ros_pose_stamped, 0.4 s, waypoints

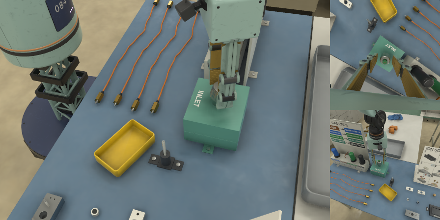R 711 -306 126, 0 0 -100, -43 90 0, 60. Camera 785 -800 646, -25 59 -76, 95 30 -7
pose: {position: {x: 0.7109, y: -0.3059, z: 0.1263}, orientation: {x: 0.218, y: -0.976, z: 0.001, w: 0.001}}
gripper: {position: 0.0599}

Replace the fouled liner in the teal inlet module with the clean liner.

pose: {position: {x: 0.7108, y: -0.3053, z: 0.1263}, orientation: {x: 0.218, y: -0.976, z: 0.002, w: 0.000}}
gripper: {position: 0.0199}
